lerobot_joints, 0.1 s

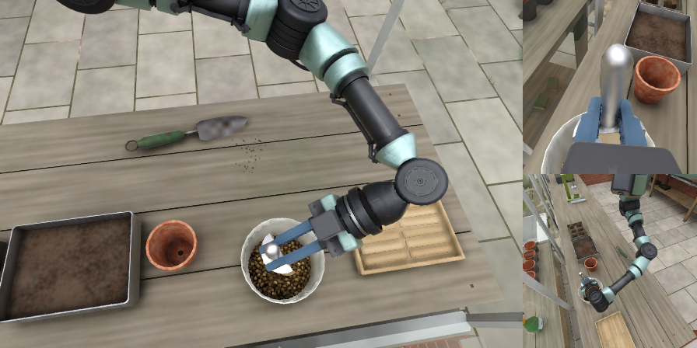R joints -40 74 88 68 51 92 -87, 467 -117 205, -45 -67 -58, -84 54 4, 17. Torso joints 694. Camera 504 -206 693, -25 36 -90, 80 60 2
{"j1.pos": -40.1, "j2.pos": 74.4, "j3.pos": 87.8, "j4.pos": 68.3, "j5.pos": 51.3, "j6.pos": 92.4, "j7.pos": -86.5, "grip.pos": 21, "t1.pos": 693.8}

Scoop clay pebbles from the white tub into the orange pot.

{"j1.pos": -40.7, "j2.pos": 71.6, "j3.pos": 86.8, "j4.pos": 63.5, "j5.pos": 49.0, "j6.pos": 94.0, "j7.pos": -83.2, "grip.pos": 0, "t1.pos": 693.9}
